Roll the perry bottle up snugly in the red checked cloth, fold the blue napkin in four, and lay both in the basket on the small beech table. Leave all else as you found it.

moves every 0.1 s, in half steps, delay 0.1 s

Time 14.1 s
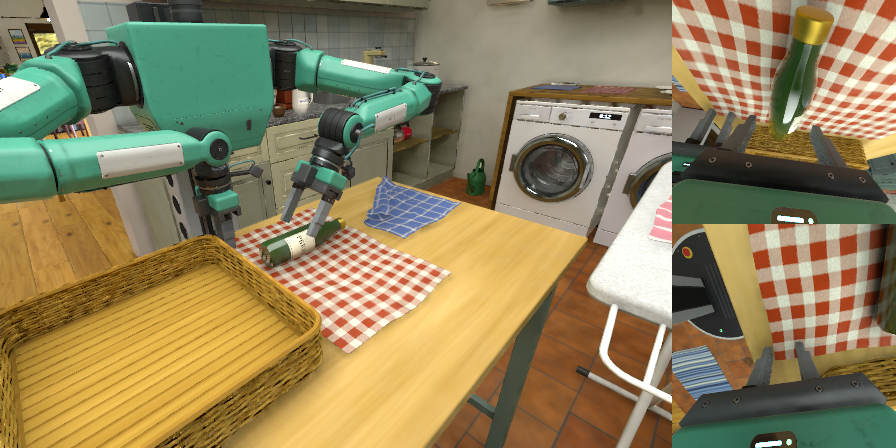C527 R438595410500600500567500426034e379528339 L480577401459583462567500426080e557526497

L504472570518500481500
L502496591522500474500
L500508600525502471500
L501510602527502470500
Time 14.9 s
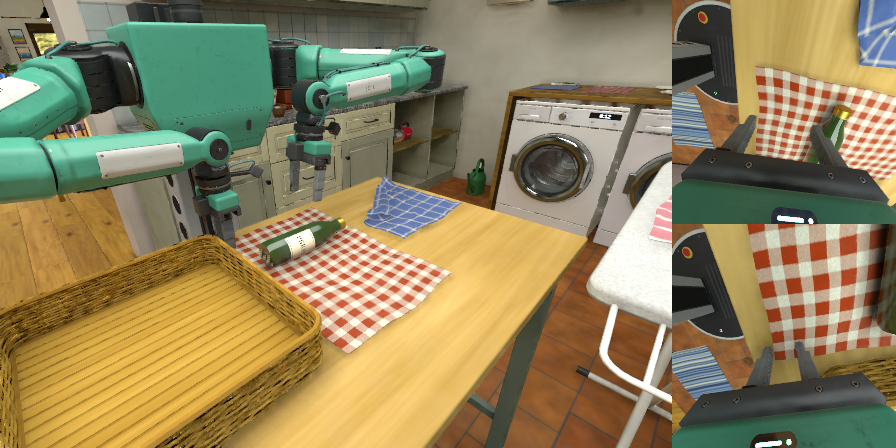C527 R438595410500600500567500426034e379528339 L481578437490599490567500426080e559514499

L497522559515500486500e495504488
L498518542510500491500e498502491
L500510524e497504497
hold
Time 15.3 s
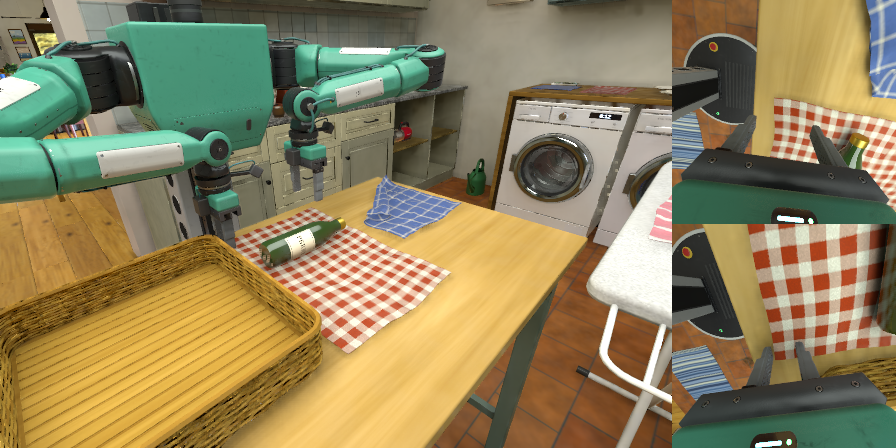C527 R438595410500600500567500426034e379528339 L481582448500600499567500426080e558513497

hold
L499500501
L499502501500500500460
L500512506500500500460
L501524507500500500460
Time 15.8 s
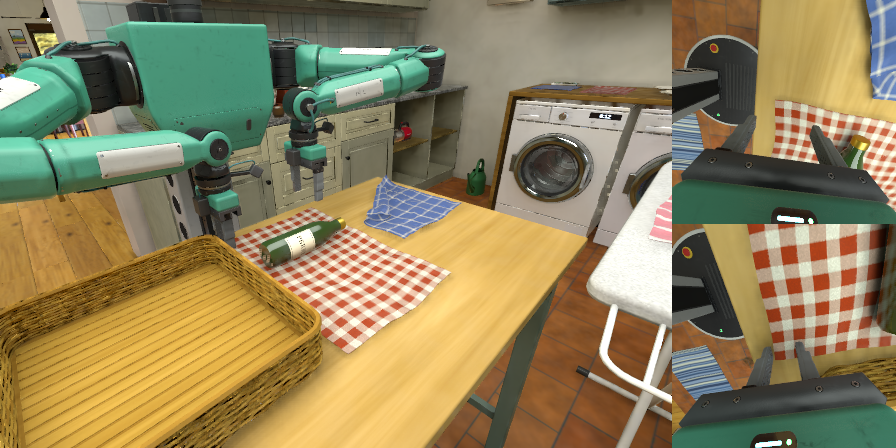C527 R438595410500600500567500426034e379528339 L481583448500600500567500426078e559514497

L502536509500500500478
L504540510
L502536509
L500528506
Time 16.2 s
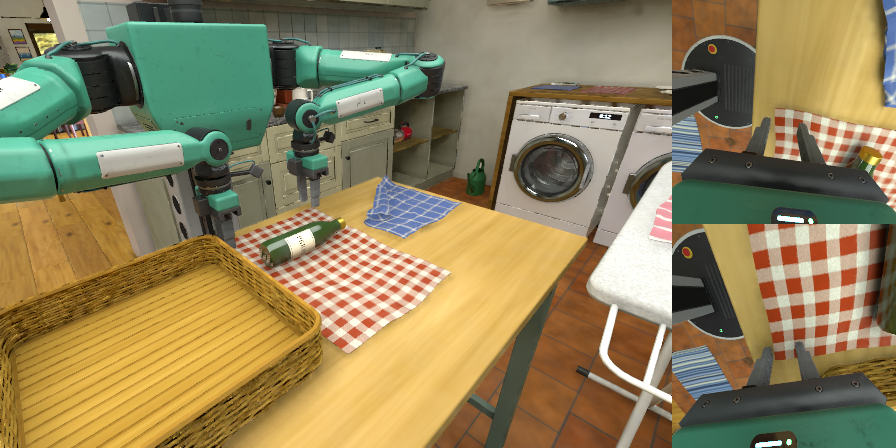C527 R438595410500600500567500426034e379528339 L482591450500600500567500426040e559520499

L499522501
L500518500
L499510501
L499506501
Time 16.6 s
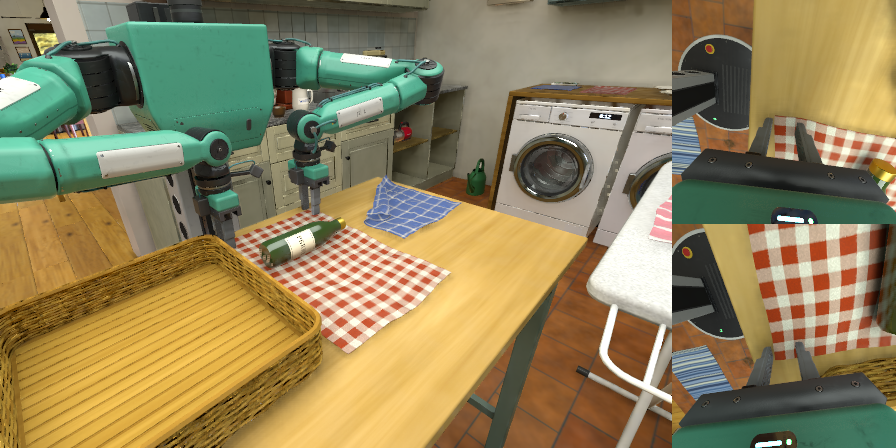C527 R438595410500600500567500426034e379528339 L482595451500600500567500426034e558522499

hold
hold
R499504501501500501492 L499506501501500501492
hold
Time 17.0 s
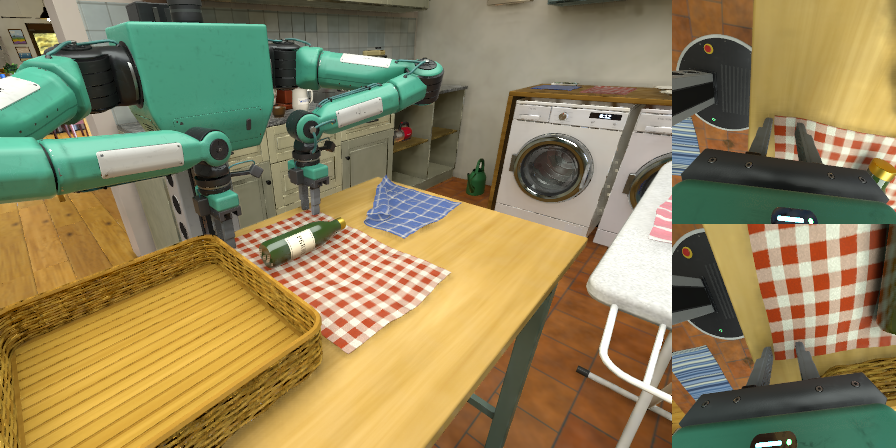C527 R438595410500600500567499426034e379528340 L482595451501600499567499426030e558522499

R499504501500500500492 L497504503501500501492
R499504501500500500492
R497504503501500501492 L497504503501500501492
R497504503501500501492
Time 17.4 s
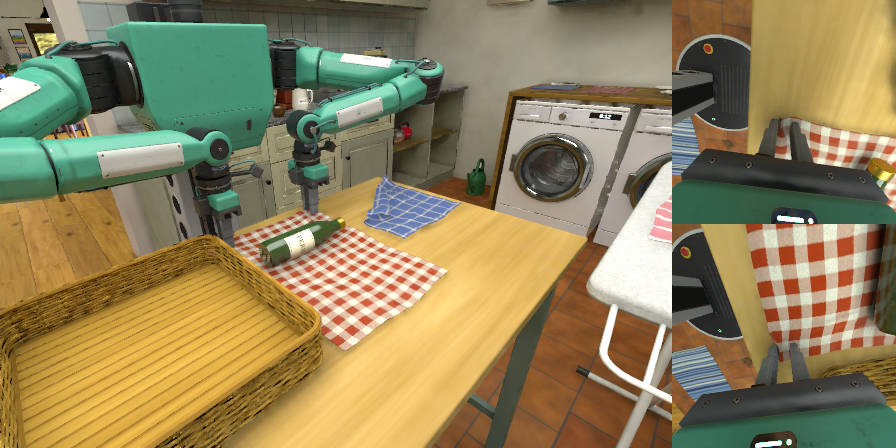C527 R438595410501600499567499426014e379528339 L482595450501600499567499426011e558522499

R497504503501500501494 L498504504501500501496
R497504503501500501496
L499504501501500501497
R497504503501500501497
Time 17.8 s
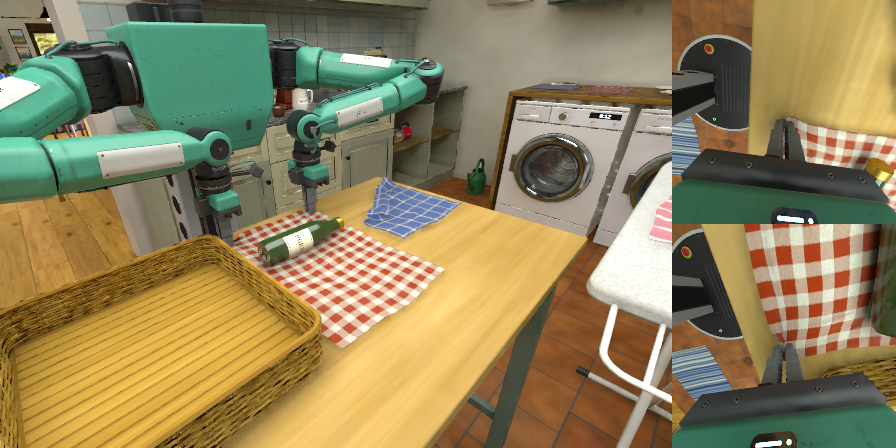C527 R438595410500600499567499426007e379528340 L482595450500600500567500426002e558522499

hold
hold
hold
R496506501500500500497
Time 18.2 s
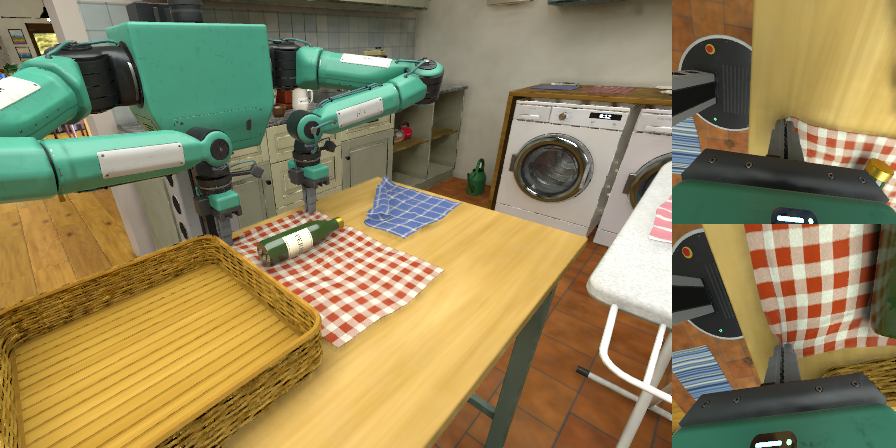C527 R438595410500600500567500426003e379528340 L482595450500600500567500426002e558522499

hold
hold
R500484497 L503484497
R505462493 L507462493
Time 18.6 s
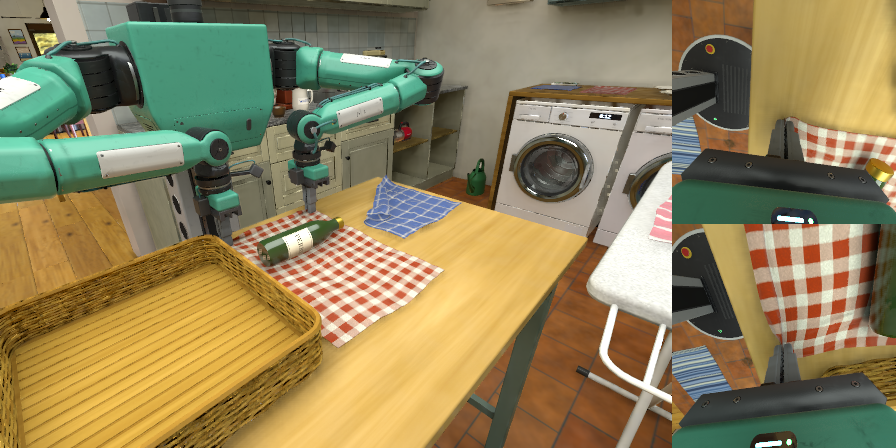C527 R438594410500600500567499426002e379528339 L482594450500600500567500426002e559521499

R510440488 L512440489
R515428484 L516430485e504444504
R521430475e497450494 L522430477e504446504
R530436467e499452496 L528434466
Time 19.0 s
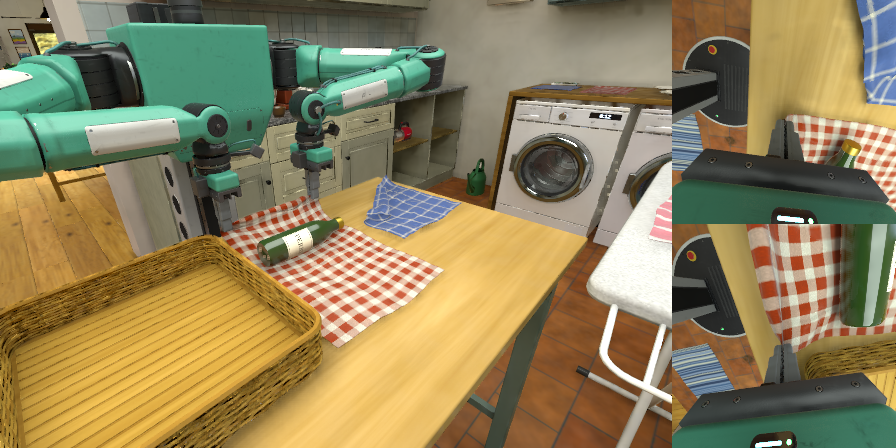C527 R441581406500600500567500426002e379522338 L485582447500600500567500426002e559514500

R537442461500502500500e497460497 L534442460
R539450456 L542452457
R543460450 L545462451499500499500
R546474447 L546474447
